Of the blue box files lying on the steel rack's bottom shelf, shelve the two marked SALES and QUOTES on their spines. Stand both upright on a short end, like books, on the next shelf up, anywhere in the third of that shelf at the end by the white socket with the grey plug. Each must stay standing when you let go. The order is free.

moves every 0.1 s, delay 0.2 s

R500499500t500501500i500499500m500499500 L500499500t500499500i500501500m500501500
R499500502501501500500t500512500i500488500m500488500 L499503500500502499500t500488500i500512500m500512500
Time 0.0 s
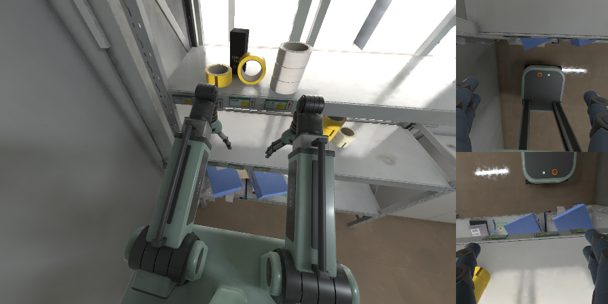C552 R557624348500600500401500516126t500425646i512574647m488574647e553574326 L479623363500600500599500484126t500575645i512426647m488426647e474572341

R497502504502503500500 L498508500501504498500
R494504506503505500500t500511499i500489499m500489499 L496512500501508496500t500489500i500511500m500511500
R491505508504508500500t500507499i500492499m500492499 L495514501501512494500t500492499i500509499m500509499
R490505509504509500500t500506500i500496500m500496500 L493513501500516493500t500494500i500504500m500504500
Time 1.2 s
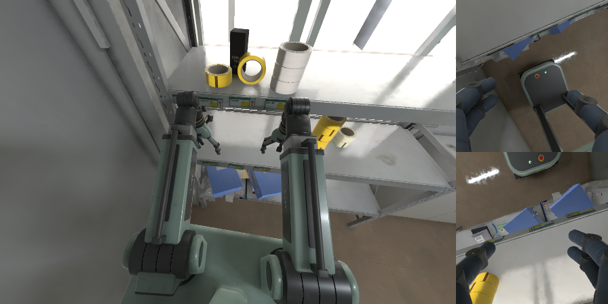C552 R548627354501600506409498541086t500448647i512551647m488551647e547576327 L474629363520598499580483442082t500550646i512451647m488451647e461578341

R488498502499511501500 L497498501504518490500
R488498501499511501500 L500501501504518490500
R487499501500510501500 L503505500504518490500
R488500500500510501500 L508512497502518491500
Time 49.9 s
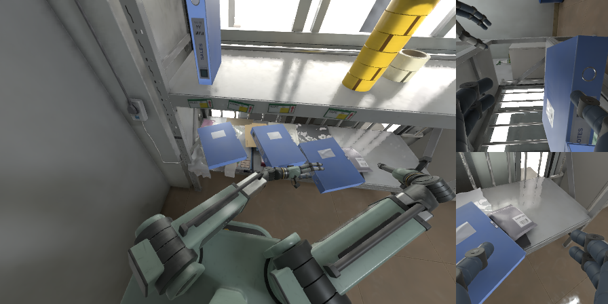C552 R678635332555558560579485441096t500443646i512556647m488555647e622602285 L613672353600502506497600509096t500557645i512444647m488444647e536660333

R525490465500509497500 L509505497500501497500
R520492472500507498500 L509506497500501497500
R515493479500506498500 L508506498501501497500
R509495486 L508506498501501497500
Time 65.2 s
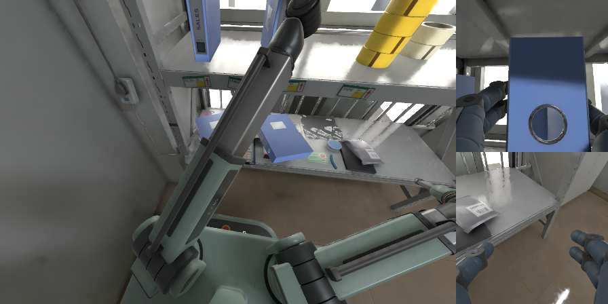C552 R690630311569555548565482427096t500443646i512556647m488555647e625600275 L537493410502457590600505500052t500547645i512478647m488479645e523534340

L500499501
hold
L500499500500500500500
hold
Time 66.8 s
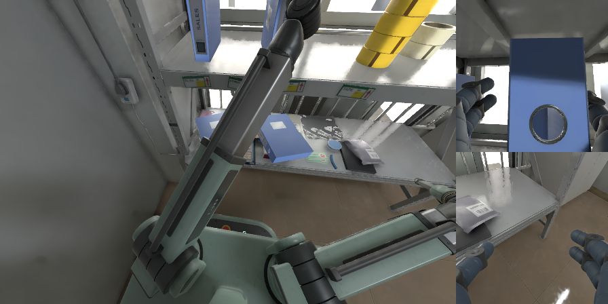C552 R690630311569555548565482427096t500443646i512556647m488555647e625600275 L537493410502457590600505500114t500573646i512441647m488443647e523534340

Lt500495499
Lt500495500
hold
L499500500
L499503494
L498507485
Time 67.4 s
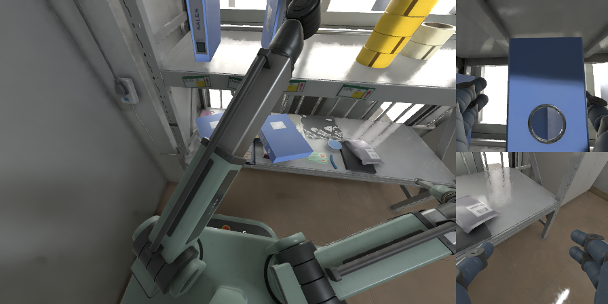C552 R690630311569555548565482427096t500443646i512556647m488555647e625600275 L537493410502457590600505500112t500565646i512436647m488436647e523534340

L498513470
L498519458
L499522449500501500500
L500522447500502500500
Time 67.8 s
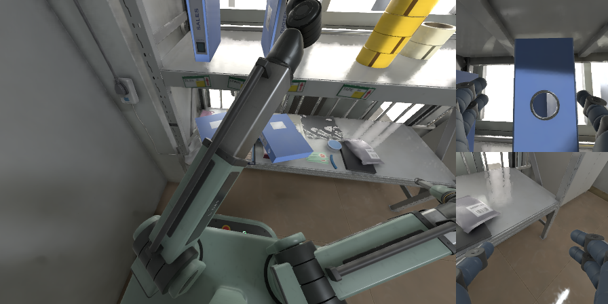C552 R690630311569555548565482427096t500443646i512556647m488555647e625600274 L537496403502457590600505500112t500565646i512436647m488436647e522537336

L500520452
L498517459
L496514469500499499500
L495510477500498499500
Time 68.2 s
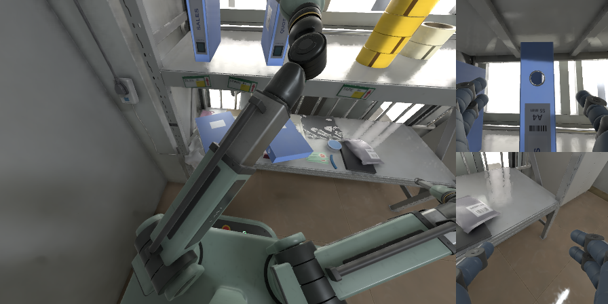C552 R690630311569555548565482427096t500443646i512556647m488555647e625600275 L537504385503457590600505499112t500565646i512436647m488436647e520545319

L496506487
L498503495
L499501499
hold
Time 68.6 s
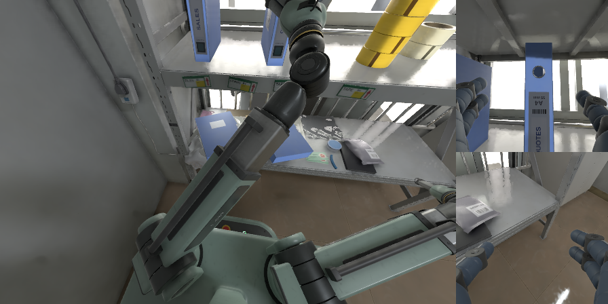C552 R690630311569555548565482427096t500443646i512556647m488555647e625600275 L535508378502457590600504500112t500565646i512436647m488436647e519549311

hold
hold
hold
L499500501
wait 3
R502502508501500500500t500492500i500509500m500509500
R505505517503499501500t500483500i500518500m500519500
R509509531505499502500
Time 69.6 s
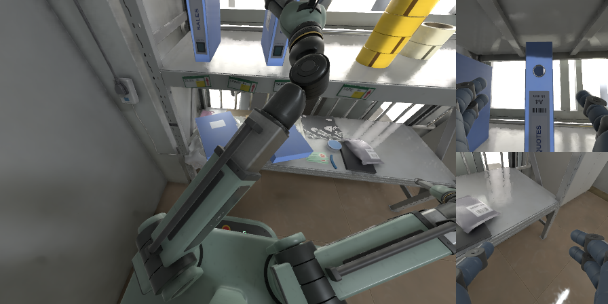C552 R690630311569555548565482427096t500443646i512556647m488556647e625600275 L535508378501457590600504500112t500565646i512436647m488436647e519550311

R512512541506498503500
R514515549508498503500t500496500
R515517553508498503500t500499500
R516518555509498503500
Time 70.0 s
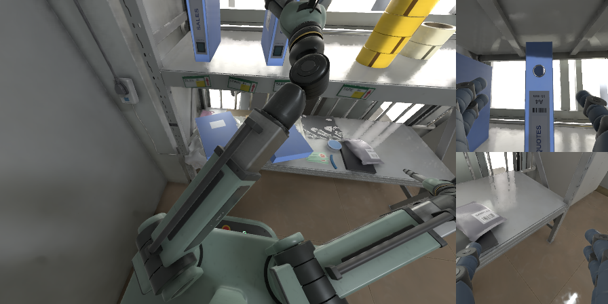C552 R694634322567554552567488427126t500426646i512574646m488574647e629603280 L535508378501457590600504500112t500565646i512436647m488436647e519550311

R516518556509498503500
R516518556509498503500
R516517556509498504500
R516518556509498504500
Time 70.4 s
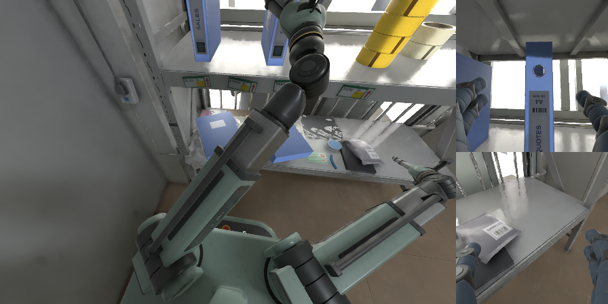C552 R700641341563550559569498427126t500426646i512574646m488575647e637609293 L535508378501457590600504500112t500565646i512436647m488436647e519550311

R517518556509499504500
R517519555509499504500
R516519556509499504500
R516520555509499504500
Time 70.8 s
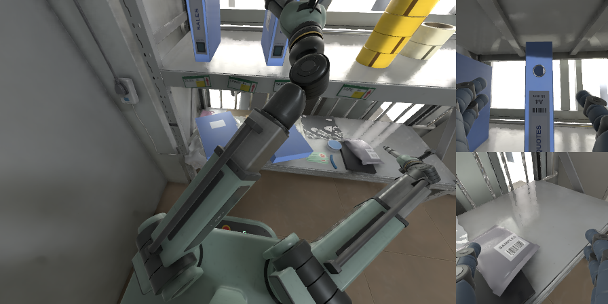C552 R706647361560547565570510429126t500426646i512574646m488575647e646617307 L535508378501457590600504500112t500565646i512436647m488436647e519550311

R516521554509499504500
R514524548509499505500
R512527541508499506500
R509530527506499506500
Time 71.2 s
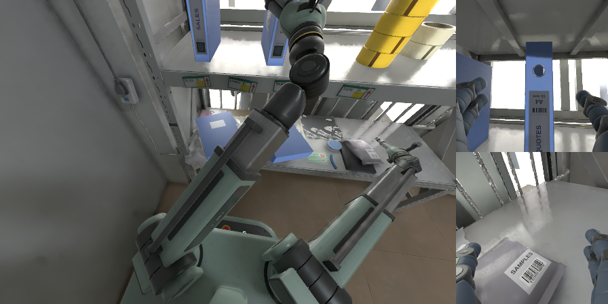C552 R712655381557542571570521432126t500425646i512574646m488575647e655625322 L535508378501457590600504500112t500565646i512436647m488436647e519550311

R506529516505499505500
R502527507
R501523502
R500520500
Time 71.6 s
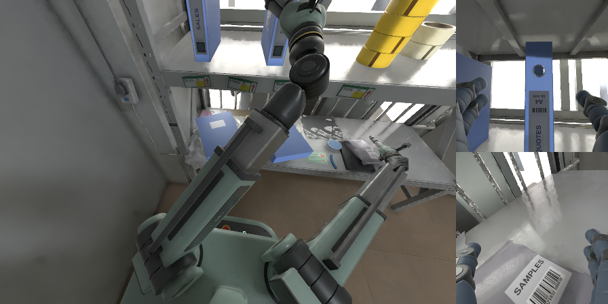C552 R715665390553541575569531434126t500425646i512574646m488575647e662635331 L535508378501457590600504500112t500565646i512436647m488436647e519550311

R500515500
R499509500
hold
hold
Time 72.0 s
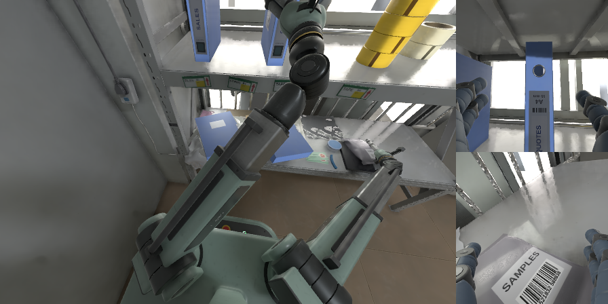C552 R715672391553540575569532435126t500425646i512574646m488575647e663642331 L535508378501457590600504500112t500565646i512436647m488436647e519550311

hold
R495498500
R489498500
R485498499
R484499499
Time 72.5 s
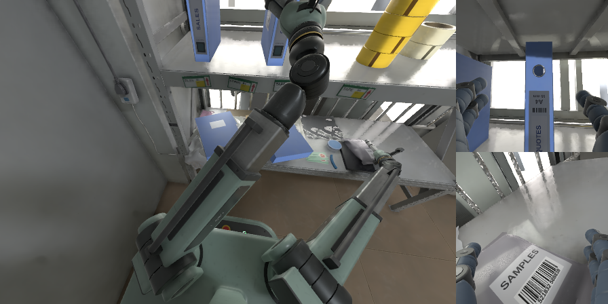C552 R715673390553540575569532435126t500425646i512574646m488575647e662643331 L535508378501457590600504500112t500565646i512436647m488436647e519550311

R484499499
R484498499
R484497499
R484496499
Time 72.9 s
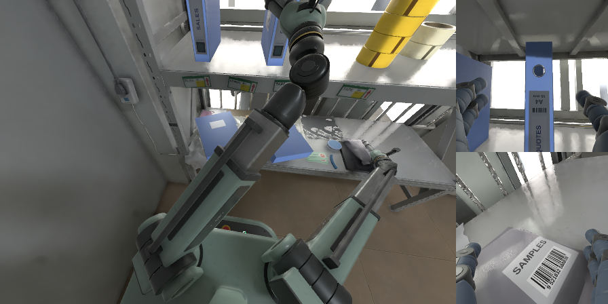C552 R709673390553540575569532435126t500425646i512574646m488575647e657643330 L535508378501457590600504500112t500565646i512436647m488436647e519550311

R483496500
R483496500
R484497500
R486497499
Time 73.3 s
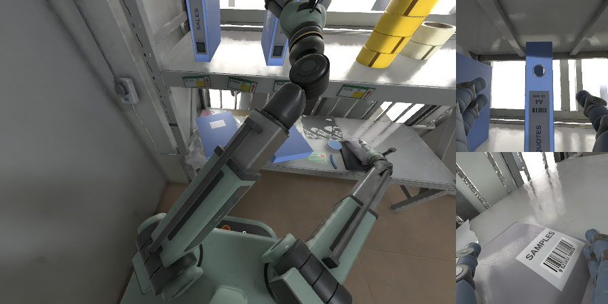C552 R704672390553540575569532435126t500425646i512574646m488575647e652642330 L535508378501457590600504500112t500565646i512436647m488436647e519550311

hold
R495498500
hold
hold
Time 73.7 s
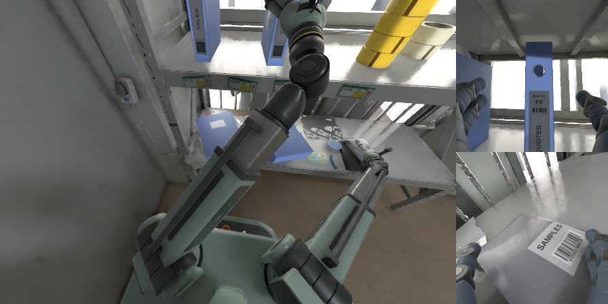C552 R699672390553540575569532435126t500425646i512574646m488575647e647642329 L535508378501457590600504500112t500565646i512436647m488436647e519550311

hold
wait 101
R502492502499499499500
R506485505497498497500
R512484510496496496500
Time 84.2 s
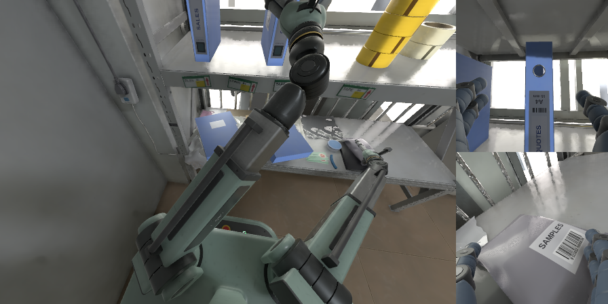C552 R698671390553540575569532435126t500425646i512574646m488575647e647641329 L535508378501457590600504500112t500565646i512436647m488436647e519550311

R517489515496496496500
R520498517496496496500
R520505517497497497500
R516511514498498498500
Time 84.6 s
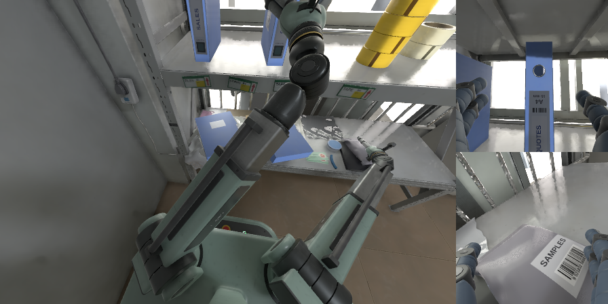C552 R703667394551541575573526436126t500425646i512574646m488575647e651638332 L535508378501457590600504500112t500565646i512436647m488436647e519550311

R511514510499499499500
R506514505
R502512502
R499509501
